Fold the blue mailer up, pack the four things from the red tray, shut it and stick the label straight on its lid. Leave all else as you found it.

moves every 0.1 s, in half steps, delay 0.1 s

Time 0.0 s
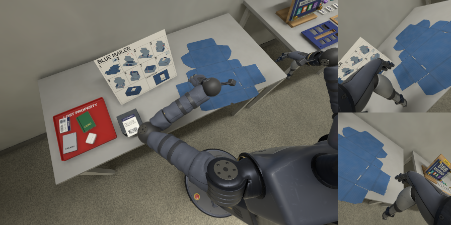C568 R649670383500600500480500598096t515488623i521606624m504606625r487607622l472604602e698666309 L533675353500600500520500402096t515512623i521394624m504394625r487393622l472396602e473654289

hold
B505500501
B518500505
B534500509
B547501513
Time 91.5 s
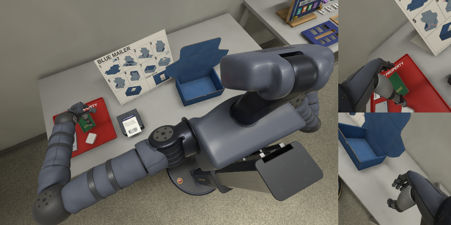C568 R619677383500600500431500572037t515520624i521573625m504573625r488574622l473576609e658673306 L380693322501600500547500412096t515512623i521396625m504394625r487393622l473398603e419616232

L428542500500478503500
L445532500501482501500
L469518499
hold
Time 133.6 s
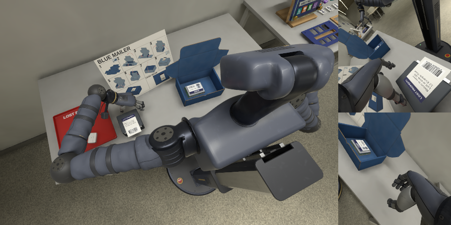C568 R619677382500600500431500572037t515520624i521573625m504573625r488574622l473576609e658673306 L437692328500600501402500483096t515510624i523398626m506396626r490460566l479461560e413628249

L393518437499506501500
L391518438
L391518438500506500500
L391516438500506500500
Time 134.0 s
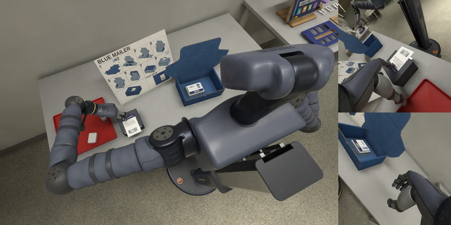C568 R619677382500600500431500572037t515520624i521573625m504573625r488574622l473576609e658673306 L411696313500600501401501487096t515510624i523398626m506396626r490460566l479461560e414625245

L394516438499506501500
L401516443
L415516451499504501500e492512524
L432512463499504501500e494510525
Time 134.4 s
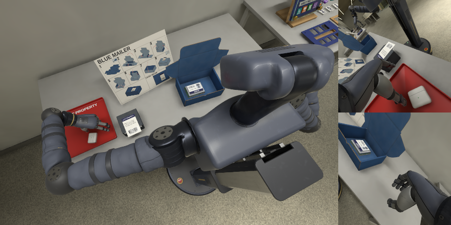C568 R619677382500600500431500572037t515520624i521573625m504573625r488574622l473576609e658673306 L392699302501600500401501489096t515510624i523398626m506396626r490460566l479461560e414627247

L455506476
L482504490499502501500
hold
hold
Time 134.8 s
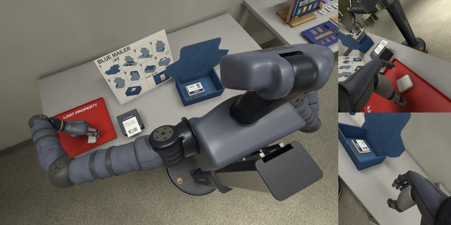C568 R619677383500600500431500572037t515520624i521573625m504573625r488574622l473576609e658673306 L384700297501600500400501491096t515510624i523398626m506396626r490460566l479461560e413629250

hold
L497504500t500489501i500506500m500507500
L497510500t500486501i500510500m500511500
L499516499500502500500t500488500i500510499m500511499
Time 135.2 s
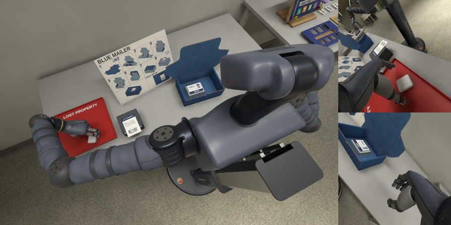C568 R619677383500600500431500572037t515520624i521573625m504573625r488574622l473576609e658673306 L384701297500600500400500491088t515504625i523402626m506400626r490460566l479461560e413629250

L499518499t500491499i500509499m500511499
L499518499500502500500t500500499i501500500m500503500
L499518499500502500500t500489500i500506500m500506500r500500499l500500499
L499518499t500496500i500505500m500503500r500499500l500500499
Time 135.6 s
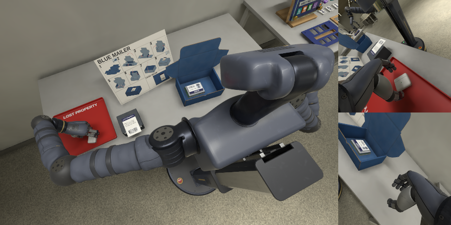C568 R619677383500600500431500572037t515520624i521573625m504573625r488574622l473576609e658673306 L384705297500600500400500493069t515494624i524410625m506411625r490460566l479461560e413631252

L499520499500502500500m500505500r500500501l500501500
L500520497t500492500i500504500m500504500r501500500l501500500
L499518499t501481498i499509500m500509499r500500497l501499498
L500518500t500502500i500501500m500501500r499500500l500499500
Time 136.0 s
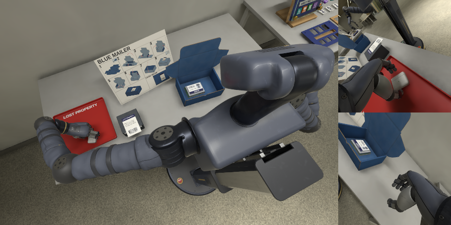C568 R619677383500600500431500572037t515520624i521573625m504573625r488574622l473576609e658673306 L383709297500600500400500494047t515481624i523419625m506419625r490460565l479461559e413632253

L500518500r500500501l500500501
L500516500i501496500
L500514500
L500510500i500499500
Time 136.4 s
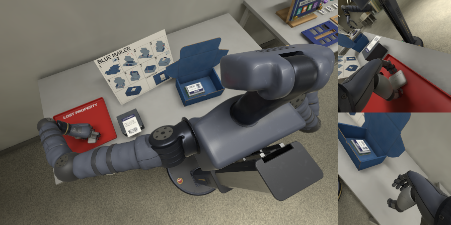C568 R619677383500600500431500572037t515520624i521573625m504573625r488574622l473576609e658673306 L383712297500600500400500494056t515489624i524418625m506417625r490460566l479461560e413634255

L500506500
hold
hold
hold
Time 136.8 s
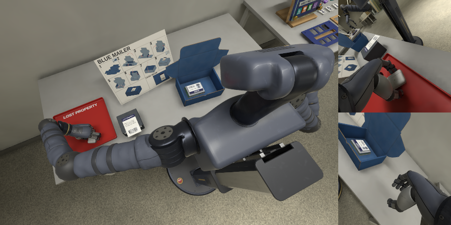C568 R619677383500600500431500572037t515520624i521573625m504573625r488574622l473576609e658673306 L383714297500600500400500494057t515489624i524417625m506417625r490460566l479461560e413635255

Lt500491500i500509500m500508500
Lt500487500i500512500m500512500
Lt500488500i500512500m500512500
Lt500501500i500502500m500505500
Lt501494499i500502499m500501499r500500499l500500499
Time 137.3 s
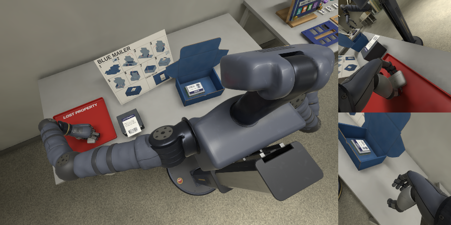C568 R619677383500600500431500572037t515520624i521573625m504573625r488574622l473576609e658673306 L384713297500600500400500494043t515484625i524426626m507426626r490460566l479461560e413634255

Lt501486497i499504499m500503498r500500497l500500497
Lt501480496i499506499m500505498
Lt501483497i499508499m499507498r500500497l501500497
Lt501483497i499510498m499510498r500500497
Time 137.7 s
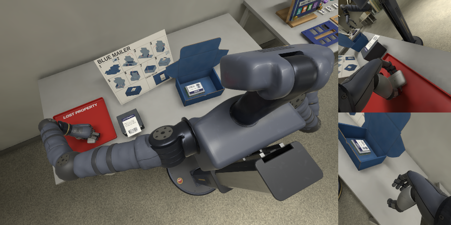C568 R619677383500600500431500572037t515520624i521573625m504573625r488574622l473576609e658673306 L383714297500600500400500494041t515481624i524425625m506425625r491460563l479461557e413634255

Ll501499498
Lm500509498r499500497l500500498
hold
Lr500499497l500500498
hold
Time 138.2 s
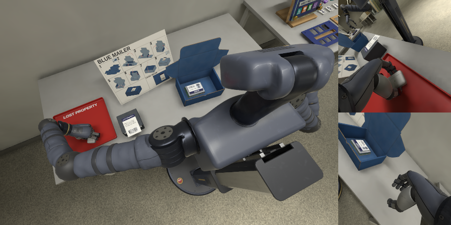C568 R619677383500600500431500572037t515520624i521573625m504573625r488574622l473576609e658673306 L383714297500600500400500494041t515482624i523426625m506426625r490460559l479460554e413634255

L500496500
L500488500r499499498l500499499
L500472500
L500450500
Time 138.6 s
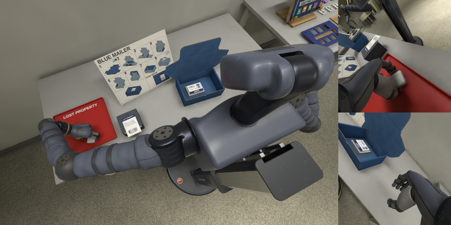C568 R619677383500600500431500572037t515520624i521573625m504573625r488574622l473576609e658673306 L383712297500600500400500494041t515482624i523426625m506426625r490459557l479460552e413633254

L501434499r500498499l500499499
L501424499
L500438500
L500470500
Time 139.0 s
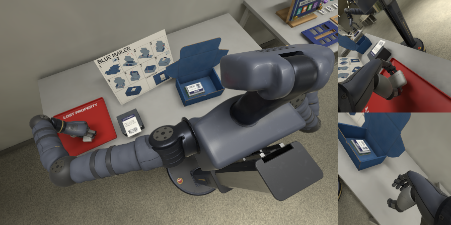C568 R619677382500600500431500572037t515520624i521573625m504573625r488574622l473576609e658673306 L383698297500600500400500494041t515482624i523426625m506426625r490457556l478458551e413628249

L500494500500502500500
hold
hold
L532486519500498500500
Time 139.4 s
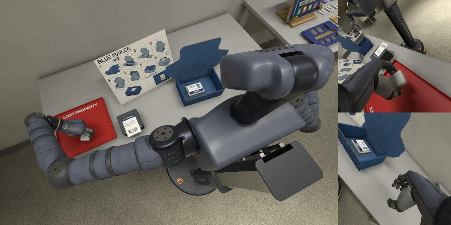C568 R619677383500600500431500572037t515520624i521573625m504573625r488574622l473576609e658673306 L383696297500600500400500495041t515482624i523426625m506426625r490457556l478458551e413628249

L567472538500496500500
L589462550500494500500
L596460555500494500500
L601466559500494500500
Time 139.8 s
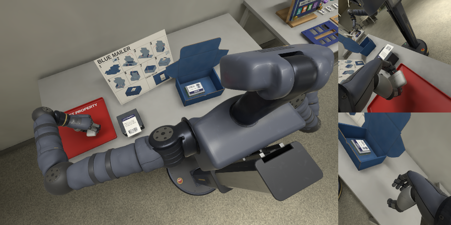C568 R619677382500600500431500572037t515520624i521573625m504573625r488574622l473576609e658673306 L397690305499600500400499492041t515482624i523426625m506426625r490457556l478458551e415624244

L603476559501494499500
L605488560501494499500
L606494562501494499500
L606498562500494497500
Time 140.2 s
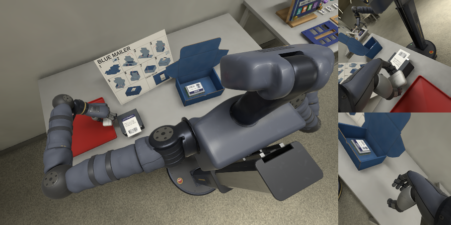C568 R619677382500600500431500572037t515520624i521573625m504573625r488574622l473576609e658673306 L419686317499600500401499488041t515482624i523426625m506426625r490457556l478458551e414624245

L606496562500494497500e489514538
L605498560501494499500
L605496560
L606498559500496500500
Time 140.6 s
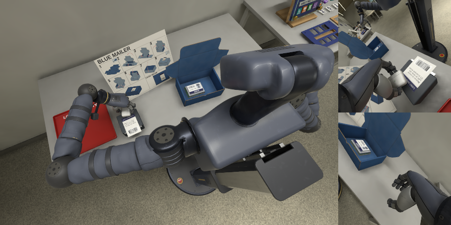C568 R619677383500600500431500572037t515520624i521573625m504573625r488574622l473576609e658673306 L442686330500600500401500483041t515482624i523426625m506426625r490457556l478458551e412628254

L605496560500494500500
L603496562501492499500
L605498560501494499500
L606498559501494499500e508526592
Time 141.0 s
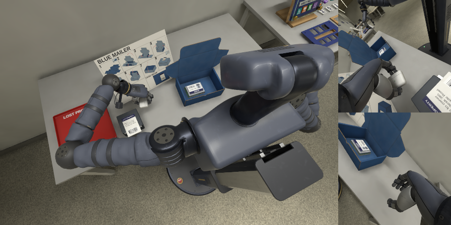C568 R619677383500600500431500572037t515520624i521573625m504573625r488574622l473576609e658673306 L464685343500600500402500479041t515482624i523426625m506426625r490457556l478458551e412636271

L603496559501494499500
L605496558500494500500
L606498556500494500500
L608500555501494499500
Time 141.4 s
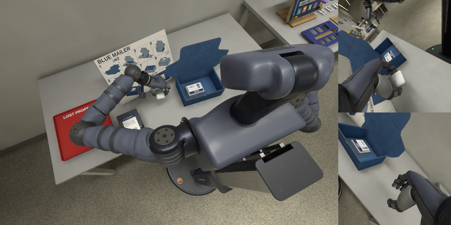C568 R619677383500600500431500572037t515520624i521573625m504573625r488574622l473576609e658673306 L487685355500600499403499476041t515482624i523426625m506426625r490457556l478458551e417641293

L609500551501494499500
L611498549501494499500e551508600
L609498551501494501500
L609500551501494501500
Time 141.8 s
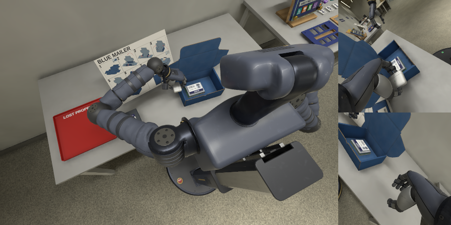C568 R619677383500600500431500572037t515520624i521573625m504573625r488574622l473576609e658673306 L510684366500600500404500472041t515482624i523426625m506426625r490457556l478458551e428644314

L606508548501496499500
L591534540501496499500
L569564531
L538580519501498499500
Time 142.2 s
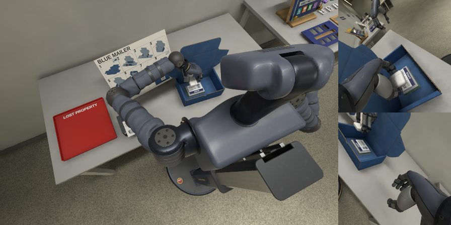C568 R619677383500600500431500572037t515520624i521573625m504573625r488574622l473576609e658673306 L532689376500600499405499469041t515482624i523426625m506426625r490457556l478458551e443649328

L511580506
L499564499
L496542498
L497522500
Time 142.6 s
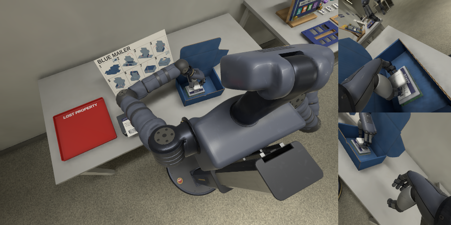C568 R619677383500600500431500572037t515520624i521573625m504573625r488574622l473576609e658673306 L535704377500600500405500468041t515482624i523426625m506426625r490457556l478458551e446656327

hold
hold
hold
hold
Lt501487498i500507499m500507498
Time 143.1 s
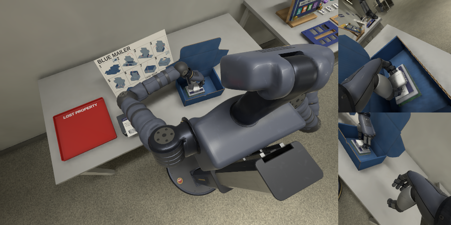C568 R619677383500600500431500572037t515520624i521573625m504573625r488574622l473576609e658673306 L535706377500600500405500468041t515482624i523426625m506426625r490457556l478458551e446656326

Lt500495500i500502500m500502500
Lt500501500i500499500m500499500
Lt500502500i500498500m500498500
Lt500503500i500497500m500497500
Lt500504500i500496500m500496500
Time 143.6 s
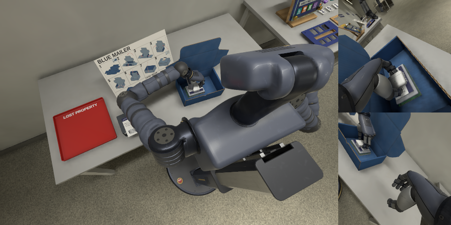C568 R619677383500600500431500572037t515520624i521573625m504573625r488574622l473576609e658673306 L535706377500600500405500468046t515484624i524424625m506424626r490457556l478458551e446656326

Li500495500m500495500r500502504l500502504
Lr500501503l500501503
Lr500502506l501502505
Lr500501504l501500503
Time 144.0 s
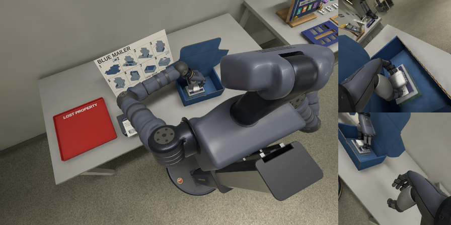C568 R619677383500600500431500572037t515520624i521573625m504573625r488574622l473576609e658673306 L535706377500600500405500468054t515488624i524419625m506419626r490458559l478460554e446656326

Lr500500504l500500503
L500498500r500500502l500500502
L500494500r500500502
L500484500r500500502l501500501e497486506
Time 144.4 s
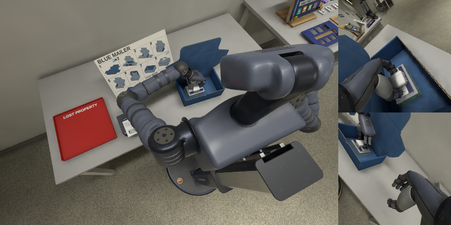C568 R619677383500600500431500572037t515520624i521573625m504573625r488574622l473576609e658673306 L535706377500600500405500468054t515488624i524419625m506418626r490459564l478460558e446656327

L500472500r500500502l501500501
L500462500r500501501
L500456500r500501501l500501501
L500470497
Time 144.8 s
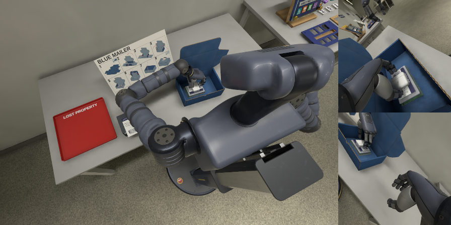C568 R619677383500600500431500572037t515520624i521573625m504573625r488574622l473576609e658673306 L535699377500600500405500468054t515488624i524419625m506418626r490460566l479461559e445652328

hold
L500500500
hold
L500498500
R500490500e500492500 L500490500e500488503
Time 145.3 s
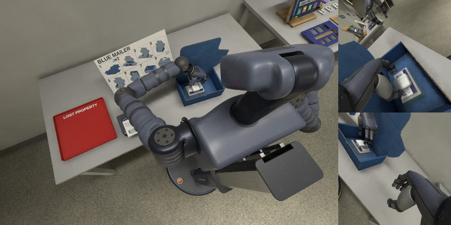C568 R619677383500600500431500572037t515520624i521573625m504573625r488574622l473576609e658673306 L535697377500600500405500468054t515488624i524419625m506418626r490460566l478461560e445651328

R500476500e500476500 L500476500e501474501
R500460500e501460501 L500462500e501460501
R499450499e504454504 L500450500e500454503
R499450499e503456506 L500450500e499456501
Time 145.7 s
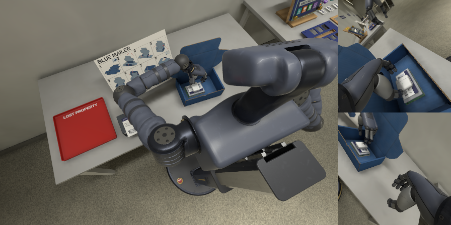C568 R619671383500600500431500572037t515520624i521573625m504573625r488574622l473576609e659666306 L535690377500600500405500468054t515488624i524419625m506418626r490460566l478461560e445644329

R500454500e500458503 L500454500e500458500
R500456500e500456500 L499456499e500456500
R500456500e500456500 L499456499e500456500
R501458499e499458499 L501458499e500458500
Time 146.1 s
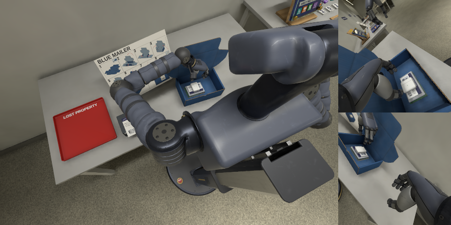C568 R619661383500600500431500572037t515520624i521573625m504573625r488574622l473576609e659657307 L535680377500600500405500468054t515488624i524419625m506418626r490460566l478461560e445634329

R500466500e497460494 L501466499e501462499
R500482500e495472491 L500482500e501474499
hold
hold
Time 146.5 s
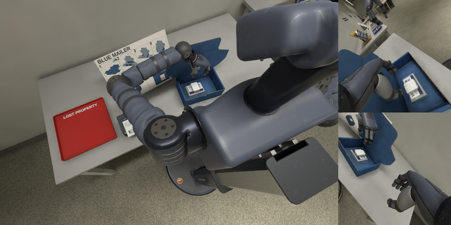C568 R619655383500600500431500572037t515520624i521573625m504573625r488574622l473576609e658651306 L535674377500600500405500468054t515488624i524419625m506418626r490460566l478461560e445629328

hold
hold
hold
R499498499 B496500497
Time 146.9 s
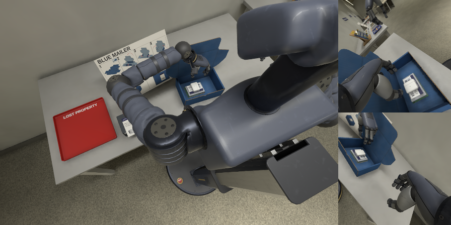C568 R619655383500600500431500572037t515520624i521573625m504573625r488574622l473576609e658651306 L535675377500600500405500468054t515488624i524419625m506418626r490460566l478461560e445629328

B484500490
B469500481
B456501474
R507496487 B447501469
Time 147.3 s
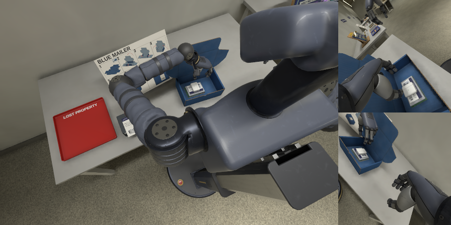C568 R626655373500600499434501575037t515520624i521573625m504573625r488574622l473576609e664651290 L542675371500600500404500472054t515488624i524419625m506418626r490460566l478461560e452629324

L504496493 B441502465
R500498497 B441502465
B446501467
B456501474
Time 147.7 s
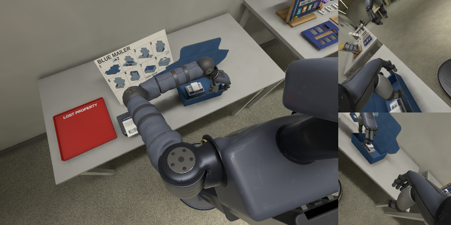C568 R646655340500600500442500582037t515520624i521573625m504573625r488574622l473576609e673651255 L562674347500600500402500482054t515488624i524419625m506418626r490460566l478461560e466629311

B468500480
B483500489
R496502510 L496502507
hold
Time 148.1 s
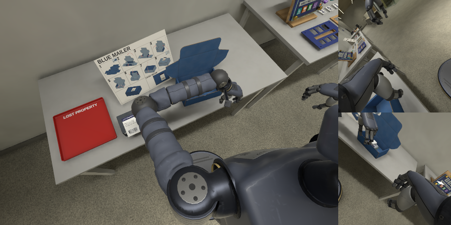C568 R653654324500600500446499584037t515520624i521573625m504573625r488574622l473576609e676651242 L569674335500600501401500487054t515488624i524419625m506418626r490460566l479461560e471629305

hold
hold
hold
hold
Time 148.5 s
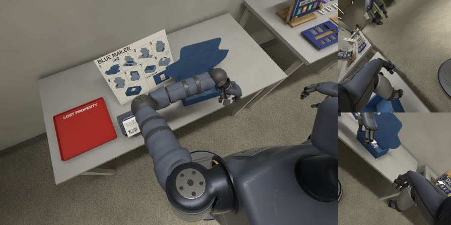C568 R653655325500600500446500584037t515520624i521573625m504573625r488574622l473576609e676651242 L569674337500600500401500487054t515488624i524419625m506418626r490460566l479461560e471629306

hold
hold
hold
hold
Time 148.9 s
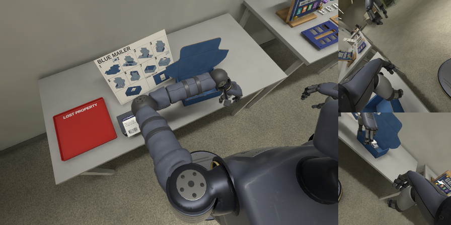C568 R653655325500600500446500584037t515520624i521573625m504573625r488574622l473576609e676651242 L569674337500600500401500487054t515488624i524419625m506418626r490460566l479461560e471629306

Ri500501500
Rt500496501i501506501m500503501r500499499
Rt500486502i501514502m501511502r501485492l501493499
Rt500477501i502524501m502523502r501473476l504475489
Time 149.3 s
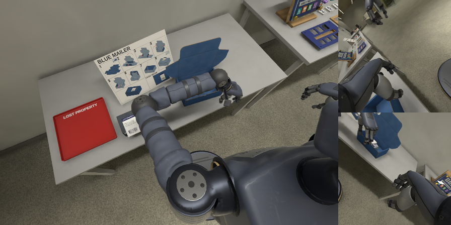C568 R653655325500600500446500584043t515518625i521577626m504575626r488572621l473575609e676651242 L569674336500600500401500487054t515488624i524419625m506418626r490460566l479461560e471629306

Rt500476498i502523498m502527499r502471458l507463467
Rt500481497i502516497m502521498r503484457l505473458
Ri501508498m501511498r502495472l502492466
Rr500500489l500500486
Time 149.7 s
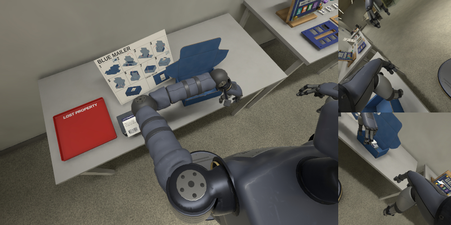C568 R653655325500600500446500584096t515490624i523602626m506604626r490540573l479537571e676651242 L569674336500600500401500487054t515488624i524419625m506418626r490460566l479461560e471629306

Rl501500496
Rr499500498l500500498
R491498505501500501500t500506501i500490501m500493500l500501497 L487498504500496497500t500495500i500505500m500505500
R471492522506500506500t500512501i500484501m500488500 L460496516497482491500
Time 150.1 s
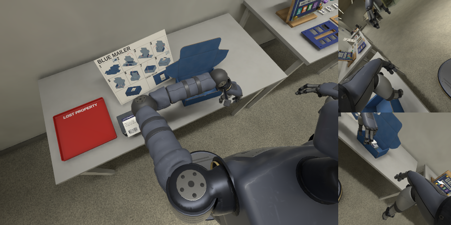C568 R653655325500600500446500584096t515488623i524605624m506606625r490540567l479538562e676651243 L569674336500600500401500487054t515488624i524419625m506418626r490460566l479461560e470629305

R447484540511500512500t500513501i500486501m500488500 L427494528493468484500t500495500i500505500m500506500
R424480556515500516500t500513500i500488500m500488500 L396492539491458479500t500499500i500501500m500501500
R411478566519500517500t500513500i500488500m500488500 L379490544491450476500t501489498i499505499m500506498r500500499l500499499
R409476570521502519500t500513500i500489500m500488500 L376490547489446474500t500499500i500501500m500502500r500499500l500499500
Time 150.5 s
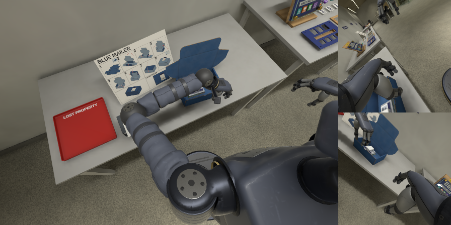C568 R640652335491599508447488584068t515504624i524586626m506590625r490540566l479539560e677653253 L552673343513599497408511462044t515483624i524424625m506424625r490460566l478461560e454631292

R409476570521502522500t500512500i500495500m500488500 L377490545489446474500t501490498i500506499m500506498r500500498l501500499
R408476569521500522500t500503500i500495500m500495500 L376490547489448474500t500503501i500499501m500498501r500500501l501500501e440490422
R408476569521500519500t500502500i500496500m500495500e476524570 L376490547491448473500r500500501e448486428
R408476569521502519500t500503500m500496500e464530573 L376488544491446473500m500497501r500500501
